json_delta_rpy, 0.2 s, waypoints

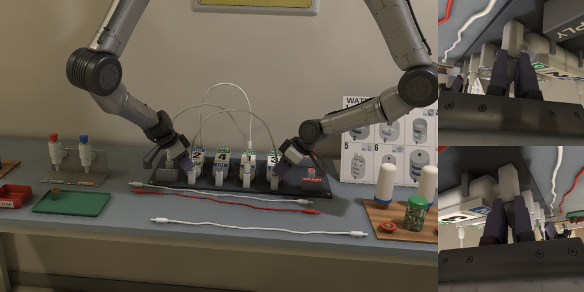R 127 -104 71, 15 52 -84, -96 27 0, 13. L 122 194 69, 24 -48 -84, 90 45 0, 13. Base. Camera -1172 -33 678, 92 9 -38, 11 -99 2

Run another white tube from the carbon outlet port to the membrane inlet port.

{"right": {"grip": 0.29}, "left": {"rotation": {"roll": -0.1, "pitch": 0.0, "yaw": 0.0}, "grip": 0.30}, "base": {"forward": 0.1, "left": -0.1, "turn_left": 0.0}}
